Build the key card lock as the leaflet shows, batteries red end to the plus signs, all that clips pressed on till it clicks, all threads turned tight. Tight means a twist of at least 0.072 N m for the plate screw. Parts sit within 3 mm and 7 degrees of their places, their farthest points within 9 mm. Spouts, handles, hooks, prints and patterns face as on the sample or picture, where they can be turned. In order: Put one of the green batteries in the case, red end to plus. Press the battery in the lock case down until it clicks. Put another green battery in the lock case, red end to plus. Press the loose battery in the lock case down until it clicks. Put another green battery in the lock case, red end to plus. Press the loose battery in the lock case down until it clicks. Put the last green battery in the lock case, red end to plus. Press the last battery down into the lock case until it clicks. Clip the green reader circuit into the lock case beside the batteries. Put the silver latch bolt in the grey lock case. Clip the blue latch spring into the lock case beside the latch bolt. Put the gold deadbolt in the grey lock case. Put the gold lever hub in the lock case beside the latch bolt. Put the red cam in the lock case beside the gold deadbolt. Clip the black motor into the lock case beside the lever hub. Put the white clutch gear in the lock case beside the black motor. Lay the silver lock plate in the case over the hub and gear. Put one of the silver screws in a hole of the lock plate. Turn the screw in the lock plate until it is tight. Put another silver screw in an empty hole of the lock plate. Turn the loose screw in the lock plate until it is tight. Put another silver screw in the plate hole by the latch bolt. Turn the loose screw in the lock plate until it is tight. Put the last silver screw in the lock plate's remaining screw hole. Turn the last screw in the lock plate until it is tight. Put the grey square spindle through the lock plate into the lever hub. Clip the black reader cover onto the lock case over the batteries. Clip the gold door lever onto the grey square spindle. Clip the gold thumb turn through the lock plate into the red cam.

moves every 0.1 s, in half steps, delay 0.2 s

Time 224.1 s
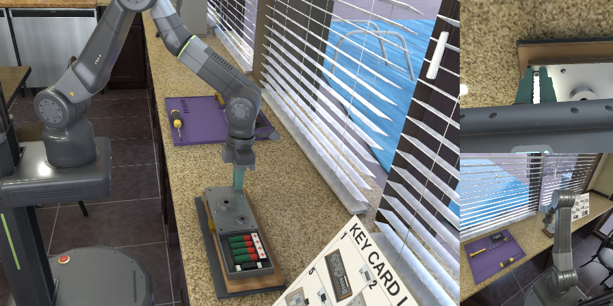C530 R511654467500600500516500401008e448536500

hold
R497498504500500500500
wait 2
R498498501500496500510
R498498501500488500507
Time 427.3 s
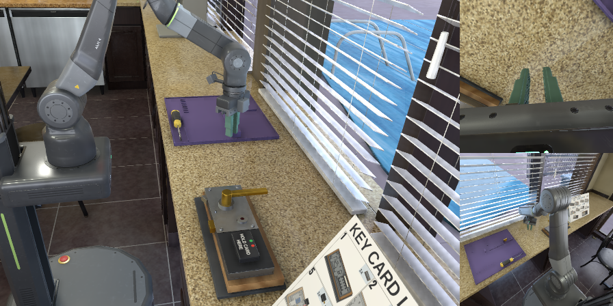C530 R507641521500600499561500580018e434525524

R505498606502536499500
R505498606502536499500
R502500606502536499500
R504502605502536499500
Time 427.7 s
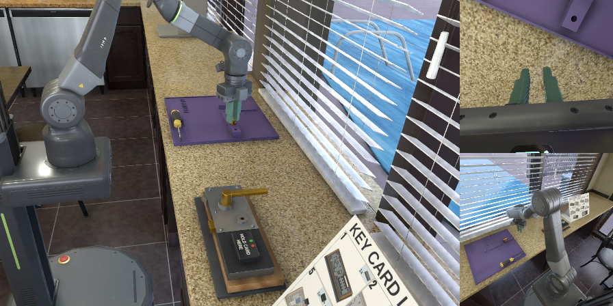C530 R508641544500600500580500560018e434527534

R504506597502534499500
R504516584500530500500
R503524569500526500500
R500532547502522499500
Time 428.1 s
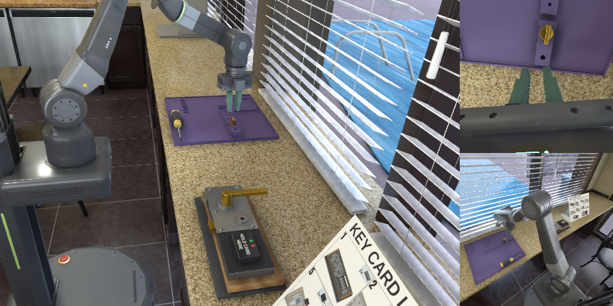C530 R509643568500600500594500535018e436531546

R499534528502518499500
R499530514502512499500
R498522505
R499510498500502500500
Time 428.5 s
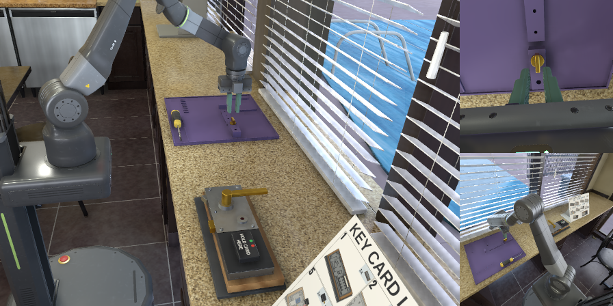C530 R510650576500600500598500522018e440535552

hold
hold
hold
hold
hold
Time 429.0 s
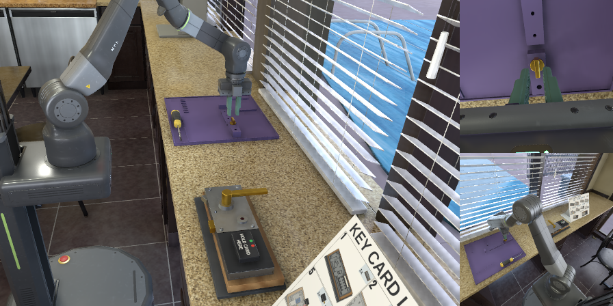C530 R510651576500600500598500521018e440536552

R500500496
hold
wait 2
R497508499500498500500
R499520498
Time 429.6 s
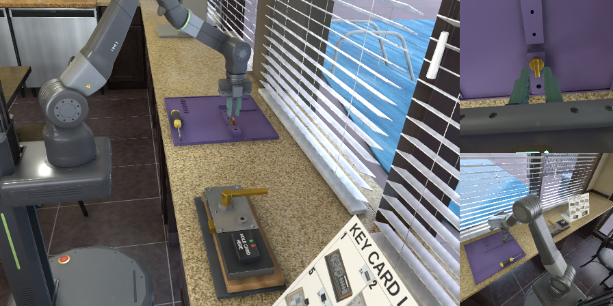C530 R510651575500600500598500521018e440536552

R499526498
R499526498
R497520499
R497512499
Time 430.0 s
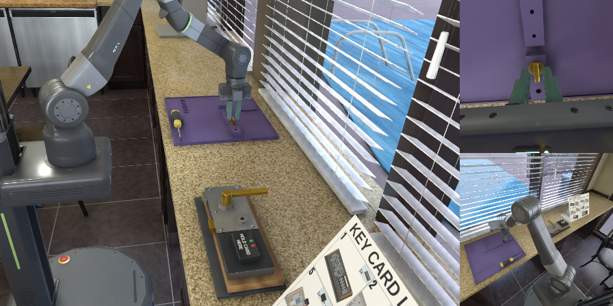C530 R510656575500600500598500522018e442537553

R499506498
hold
hold
hold
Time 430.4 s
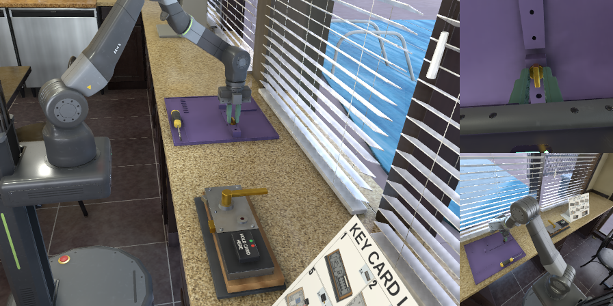C530 R510659575500600500598500522018e444539554

R497498499502500499482
hold
hold
hold
hold
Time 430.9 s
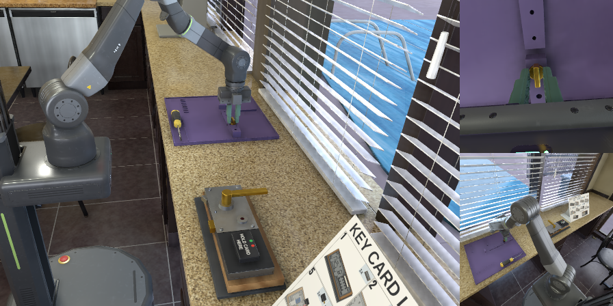C530 R510659575500600500598500522009e443539554

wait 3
R500484500
R500470500
R499458498
R498452496
